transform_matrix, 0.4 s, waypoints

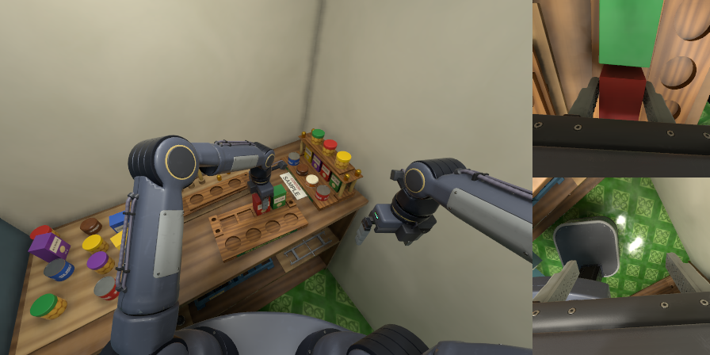R 310 -289 232, 0 0 -100, 0 -100 0, 110. L 546 25 79, 0 0 -100, -90 -44 0, 52. Base. Head 1 46. Camera 53 0 726, 69 1 -73, 1 -100 0
right matrix: 1.000 0.000 -0.002 0.310 0.000 -1.000 0.001 -0.289 -0.002 -0.001 -1.000 0.232; gripper: 0.110
left matrix: 0.439 -0.899 0.001 0.546 -0.899 -0.439 0.003 0.025 -0.002 -0.002 -1.000 0.079; gripper: 0.052
base: 0.000 0.000 0.000
head: 0.013 0.811

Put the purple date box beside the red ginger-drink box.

right matrix: 1.000 0.000 -0.001 0.310 0.000 -1.000 0.000 -0.289 -0.001 0.000 -1.000 0.232
left matrix: 0.438 -0.899 0.001 0.546 -0.899 -0.438 0.005 0.026 -0.004 -0.003 -1.000 0.110; gripper: 0.059
